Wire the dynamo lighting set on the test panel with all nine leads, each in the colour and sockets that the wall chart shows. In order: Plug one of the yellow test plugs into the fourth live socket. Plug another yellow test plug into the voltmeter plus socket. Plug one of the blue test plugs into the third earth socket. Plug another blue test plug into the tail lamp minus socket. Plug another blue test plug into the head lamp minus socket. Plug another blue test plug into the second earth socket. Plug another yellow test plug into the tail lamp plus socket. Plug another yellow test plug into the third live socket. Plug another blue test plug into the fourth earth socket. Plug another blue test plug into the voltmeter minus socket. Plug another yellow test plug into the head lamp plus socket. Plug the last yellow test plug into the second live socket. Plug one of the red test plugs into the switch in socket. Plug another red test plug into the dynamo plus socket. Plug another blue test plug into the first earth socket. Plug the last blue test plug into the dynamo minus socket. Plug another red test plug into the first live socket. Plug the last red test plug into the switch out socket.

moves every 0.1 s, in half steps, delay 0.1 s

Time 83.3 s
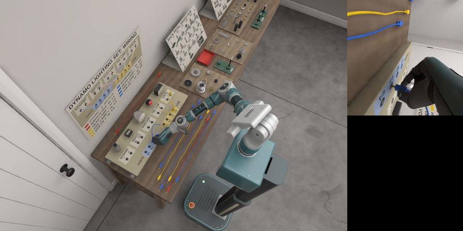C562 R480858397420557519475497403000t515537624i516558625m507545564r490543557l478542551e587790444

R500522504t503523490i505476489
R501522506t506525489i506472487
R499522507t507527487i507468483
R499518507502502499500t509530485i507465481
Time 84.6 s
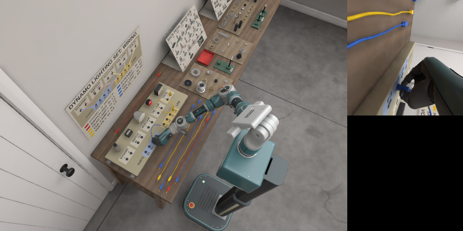C562 R480861398420557519475496403000t512539623i515561626m507545562r490543556l478542551e589794441

R508484498501498497500t500498500i500501500
R520468498500494496500t500497500i500501499
R534450511498482485500t501491501i499505499m500499504r500499502l500499501
R547440527497470474500t503492501i500505499r501497504l501497503
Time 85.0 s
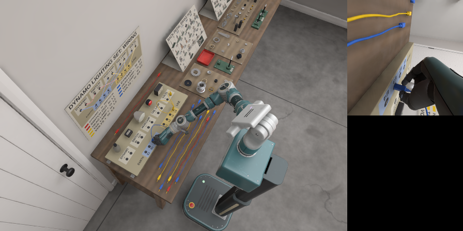C562 R481858398421558518476497403003t511536623i515564626m507545562r490543556l478542551e588789444

R556440551499460466500t503494501i500502500m500499508r500498506l501498505e487372551
R568452568503452460500m500500505r500499503l500499503
R573464581510448456500t501498500m500501504r500500502l500500502
R572472584517448456500m500500502r500500502l500500502
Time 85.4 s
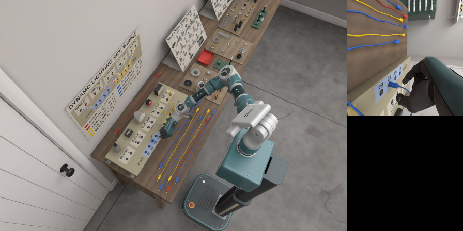C562 R493848406432574498502499400012t514528624i515567625m507544570r490540562l479539556e586765455

R570482585524452457500m500500502
R567488584528454457500m499500502r500500502
R567494584533458456500m499500502r500500502l501500502
R566500582535460455500r500500502
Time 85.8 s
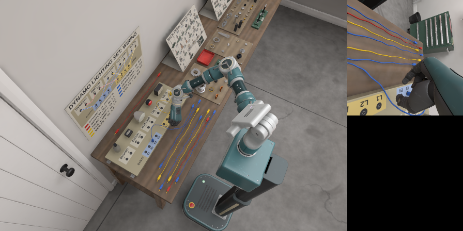C562 R508844423459591491537507407013t515527624i515567626m506544572r490540564l478539558e582752456

R566508582539462455500m500500501r500500502e460486490
R565512580541464454500m500500501l500500501e462506489
R566520578541466454500e464520488
R565528576541468454500e460532486
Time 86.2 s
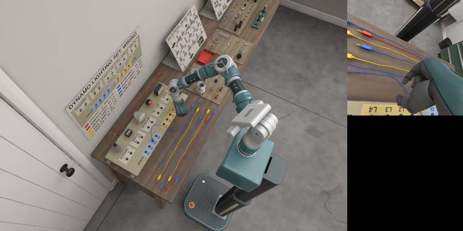C562 R523846441488599508563514424013t515527624i515567626m506544574r490540566l479539559e575748455

R560538570543470453500e457548480
R553546562543472453500e450556473
R543556545539474455500e446572464
R532562528533478461500e446580457
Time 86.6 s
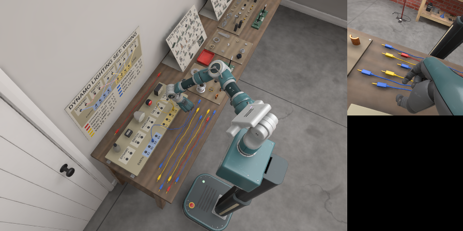C562 R536853457514592536582509443013t515527624i515567626m506544574r490540566l479539560e568756451

R518554511524486473500
R509538500513492486500
R504518495
hold
